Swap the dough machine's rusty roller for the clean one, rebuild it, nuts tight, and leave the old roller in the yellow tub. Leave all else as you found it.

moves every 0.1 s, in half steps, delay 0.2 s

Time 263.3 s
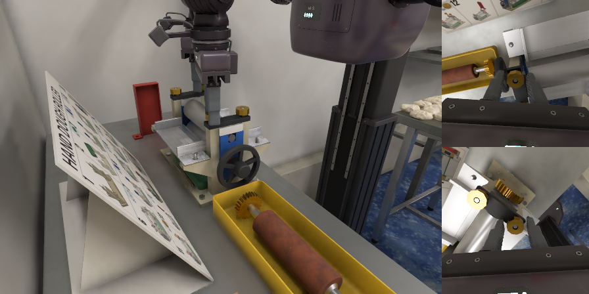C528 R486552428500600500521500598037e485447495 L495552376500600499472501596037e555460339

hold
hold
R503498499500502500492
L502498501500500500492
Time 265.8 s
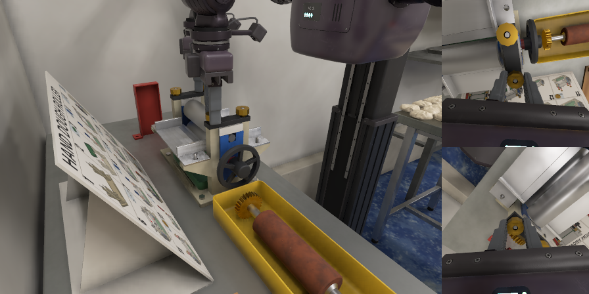C528 R486552428500600500468500405026e478459498 L495552376500600500514500401026e556447348

R503498499500618500500e501498498 L500498500500618500500e496500505
R503498499498618499500e503494499 L500498500500618500500e496500505
R503498499498612499511 L502498501500612500511e496500505
R502498501500578500500 L501498503500578500500
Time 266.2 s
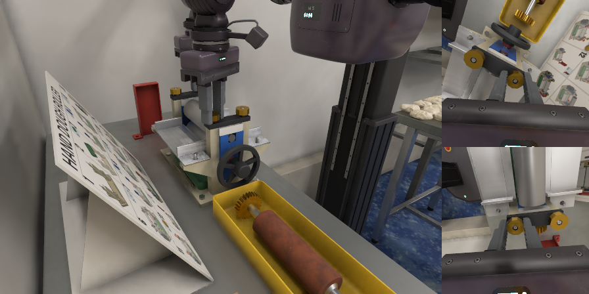C528 R486552428500600500406500466026e479459498 L495552376500600500432500427026e556447348

R502498501500540500500 L501498503500540500500e494508499
R502498501498516499500 L501498503500516500500
R504500502
hold
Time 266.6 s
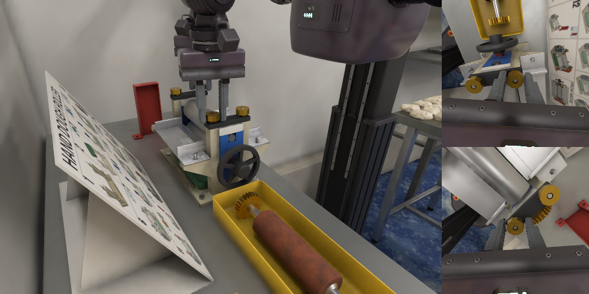C528 R486552428500600500403500525037e478460498 L494552376500600500402500478036e556447348

hold
hold
hold
R502500501502450501500 L503500499500450500500
R502498501500400500500e506484492 L503500499500400500500
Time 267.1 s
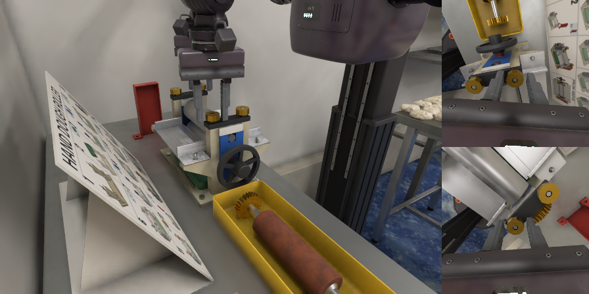C528 R486552428500600499404501527037e478460499 L494552376500600499402500480037e556447348

R503498499500384500500 L503500499500384500500
R503498499499382502500 L503498499499382502500
R503498499499380502500e508482493 L503498499499382502500
R502498501500382500500 L504498502500382500500
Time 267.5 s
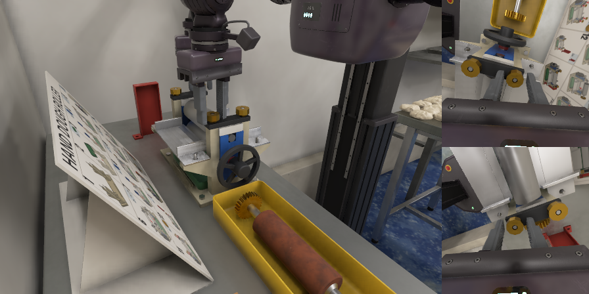C528 R486552428501600500405500469037e479457498 L494552376501600500430500429037e555452344

R504498502500382500500e509482491 L504500502500382500500
R502498501500382500500 L502500501500382500500
R502500501500382500500e511480490 L503498499499382502500e497512496
R503500499499382502500 L503498499499382502500e498498504
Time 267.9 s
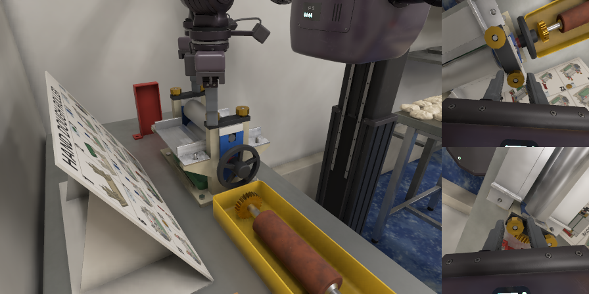C528 R486552428501600500466500406037e481453497 L495552376500600500512500401037e555458340

R504498502499382502500 L504498502500382500500e496498505
R504498502500382500500 L504498502500382500500e494500504
R502498501500382500500e502496496 L502500501500380500500e496508500
R500498500498382499500 L502500501500380500500e496502503
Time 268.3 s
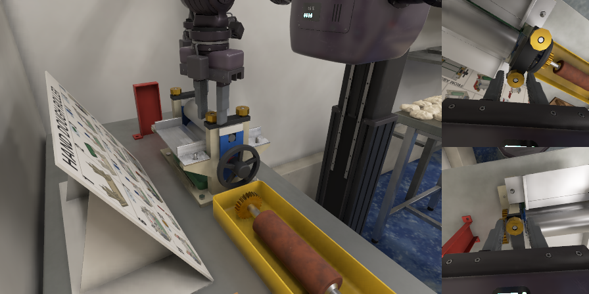C528 R486552428500600500552500415037e484449495 L495552376500600500585500448037e555459339

R502500501498382499500e501498498 L502500501500382500500e496502503
R502498501499380502500e495506497 L502498501500382500500e496498503
R504498502499382502500 L504498500500382500500e497504501
R502498501500382500500e496506498 L504498502499382502500e496500503
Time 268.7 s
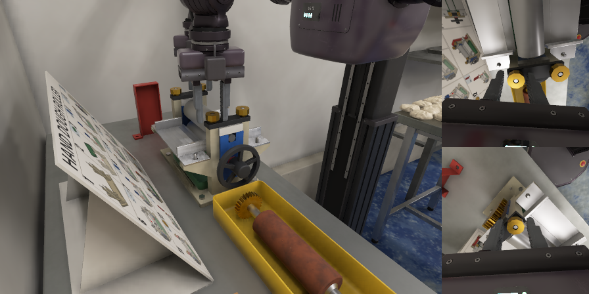C528 R486552428501600500599499488037e485447495 L494552376500600500594500535037e555459339

R503498499500382500500 L504498502500382500500
R503500499500382500500e501498494 L502498501500382500500e496500505
R502500501500382500500e497504496 L503500499500382500500e496500505
R501498503500388500471 L502498501500388500471
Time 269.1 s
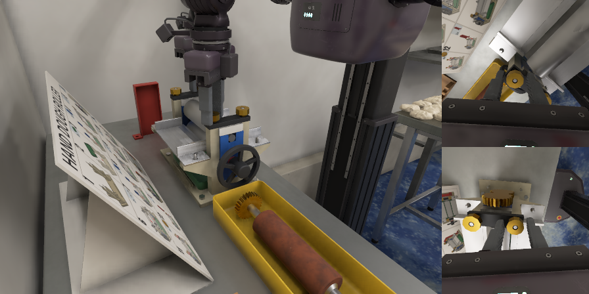C528 R486552428500600500571500570037e484448495 L495552376500600500532500595037e555460339

R502498501499414502500 L502500501500414500500
R504498500499446502500 L503500499500448500500
R504498500500476500500 L503498499499476502500
hold
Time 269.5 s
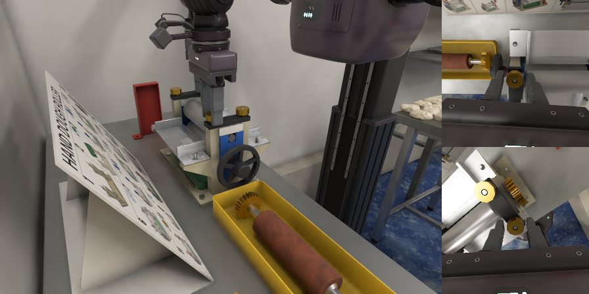C528 R486552428500600500500500600037e485447495 L495552376501600500454501589037e555462338

hold
R502498501500500500500 L504498502500500500500
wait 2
R502500501500546500500 L504498502500546500500e498486510
R502500501500592500500 L504498502500594500500
